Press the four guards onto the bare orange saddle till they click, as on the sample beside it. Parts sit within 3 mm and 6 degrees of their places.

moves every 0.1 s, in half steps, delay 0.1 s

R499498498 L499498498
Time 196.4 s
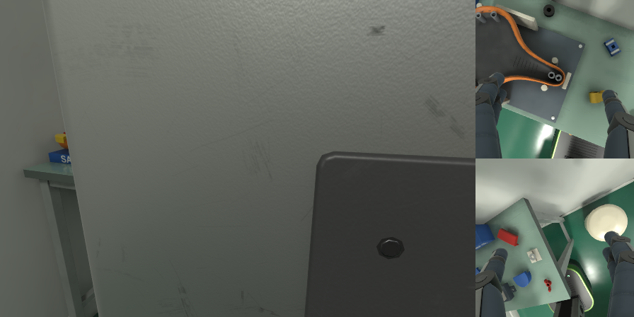C516 R658537407497594534577524441126t500425646i512574647m488574647e607475324 L464537448496591541600505498126t500575645i512426647m488426647e476478343

B501504500
B504514500
R498498499 L498500499 B508528500
B512541500
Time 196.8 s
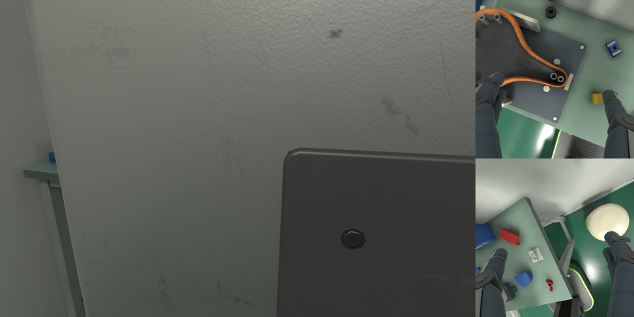C516 R655537409496594534577524441126t500425646i512574647m488574647e602475327 L461536449496591541600506498126t500575645i512426647m488426647e471478346

B514551501
B516557501
B517559501
B516558500
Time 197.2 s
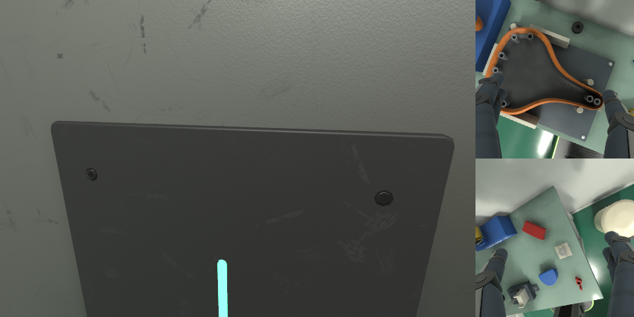C516 R634537420497594533577523441126t500425646i512574647m488574647e586475335 L440537461496591541600505498126t500575645i512426647m488426647e455478355

B514552500
B512543500
B509532501
B506519500
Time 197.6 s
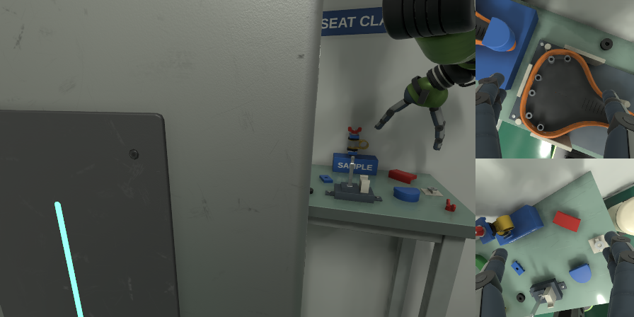C516 R615537430497594533577523441126t500425646i512574647m488574647e566475346 L420537471497591541600504498126t500575645i512426647m488426647e435478365

hold
hold
hold
hold
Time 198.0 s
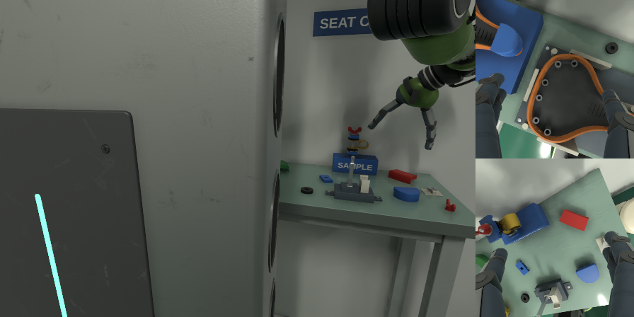C516 R613537432497594533577524441126t500425646i512574647m488574647e562475349 L419537472496591541600505498126t500575645i512426647m488426647e430478367

hold
hold
hold
hold
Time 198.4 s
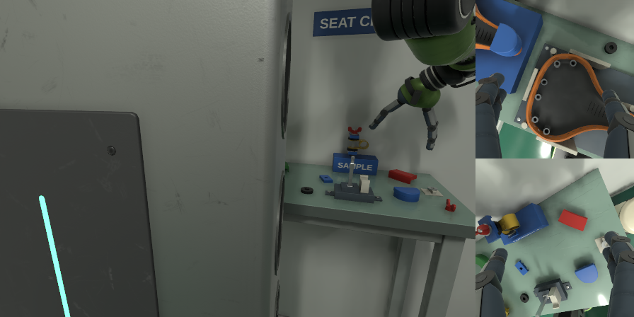C516 R612537432497594533577523441126t500425646i512574647m488574647e562475349 L418537472496591541600505498126t500575645i512426647m488426647e430478368

hold
hold
R500502494500504500500t500506500i500494500m500494500
R496504491498510499500t500512500i500488500m500488500
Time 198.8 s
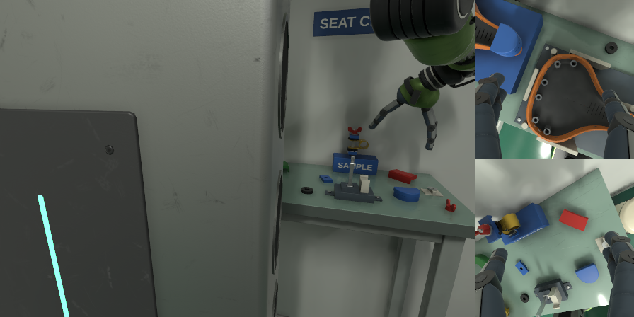C516 R613537432497594533577524441126t500425646i512573647m488573647e562475349 L419537472496591541600505498126t500575645i512426647m488426647e430478368

R491508481498520499500t500511500i500489500m500489500
R488512474496528499500t500511499i500490499m500490499
R485518463497536497500t500511500i500489500m500489500
R484520458497542497500t500511500i500489500m500489500
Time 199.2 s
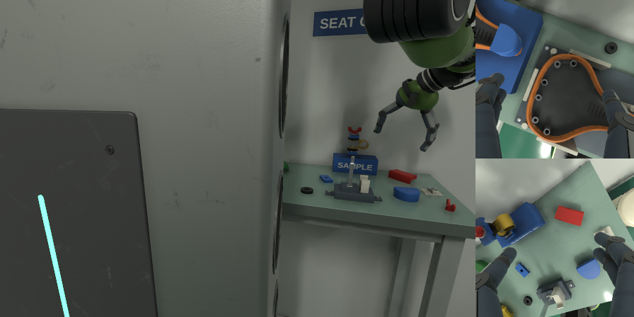C516 R612539429501595532570522432102t500440646i512559647m488559647e558476346 L418537472496591541600505498126t500575645i512426647m488426647e430478368

R484524454497548497500t500512500i500488500m500488500
R484524454497550495500t500511500i500489500m500489500
R484522454499550496500t500511500i500489500m500489500
R482518454500550494500t500504500i500497500m500497500
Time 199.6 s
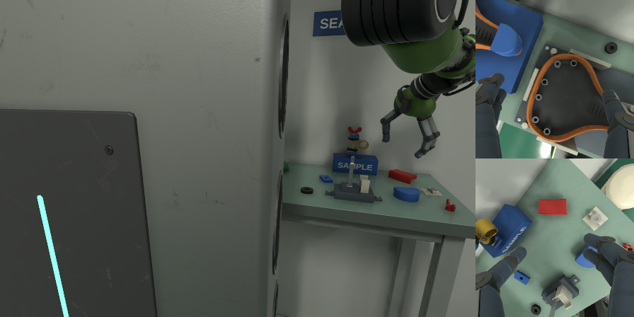C516 R610543422511595528550520415074t500454646i512545647m488545647e548478338 L418537472496591541600505498126t500575645i512426647m488426647e430478368

R484514454502548494500t500520497i500485498m500485498
R484512454504548495500t500505500i500495500m500495500
R484514454504548493500t500519496i500484498m500484498
R484518454506550493500t500495501i500502501m500502501
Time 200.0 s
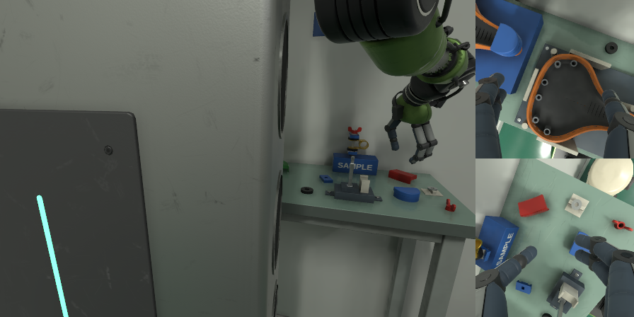C516 R607545414521595525525519405051t500467645i512535646m488535646e538478329 L418537472496591541600505498126t500575645i512426647m488426647e430478368

R484526454506550491500
R485530456508548492500
R486532461508544492500i500503500m500503500
R489530466508538492500
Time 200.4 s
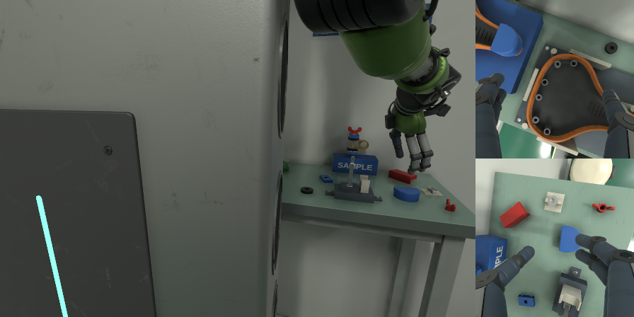C516 R605550407531593521499522403056t500463646i512536647m488536647e530477321 L418537472496591541600505498126t500575645i512426647m488426647e430478368

R490522475506530493500t500499500
R493516481504520495500
R497508489503512497500
hold
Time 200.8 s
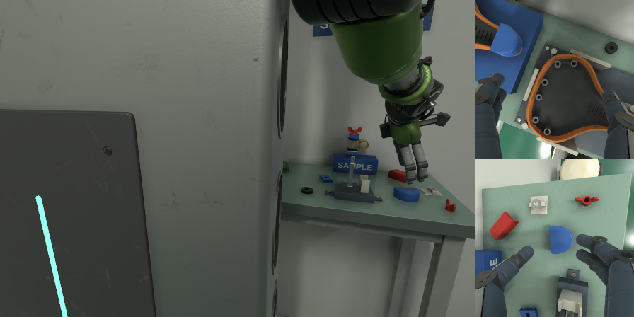C516 R604553403537591518483526405057t500462646i512537647m488537647e527476316 L418537472496591541600505498126t500575645i512426647m488426647e430478368

hold
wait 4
R501500496
hold
hold
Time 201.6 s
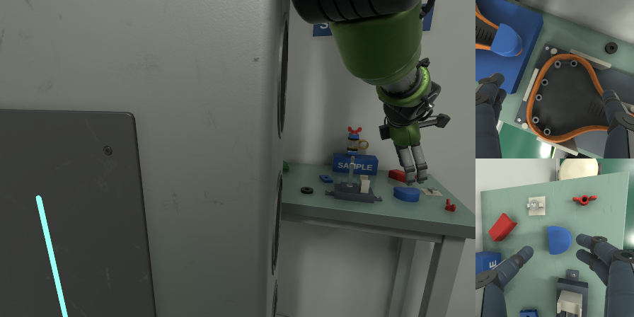C516 R604554403538591518482526405057t500462646i512537647m488537647e527476315 L418537472496591541600505498126t500575645i512426647m488426647e430478368

hold
R501504498496500501500
R502512501489500501500
R507522506480500505500
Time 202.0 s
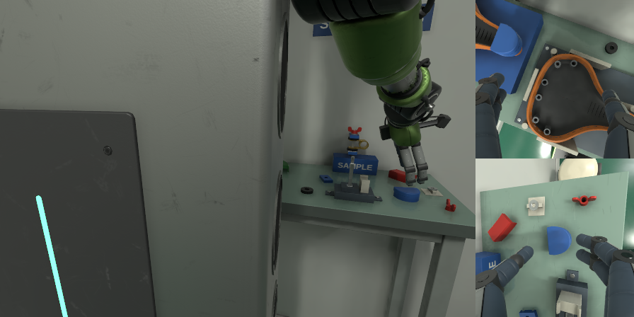C516 R604554402538591517482526405057t500462646i512537647m488537647e527476315 L418537472496591541600505498126t500575645i512426647m488426647e430478368

R510534509474500505500
R512542509469502506500
R511548507469502506500
R509546505476502506500
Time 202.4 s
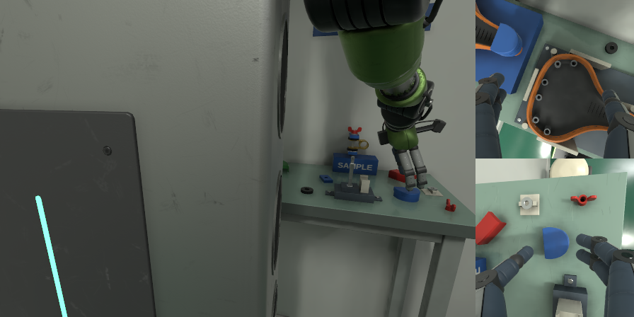C516 R605559404536593505482513403058t500462646i512537647m488537647e532477320 L418537472496591541600505498126t500575645i512426647m488426647e430478368

R506540502482500504500
R504532501
R502522501496500501500
R501512498
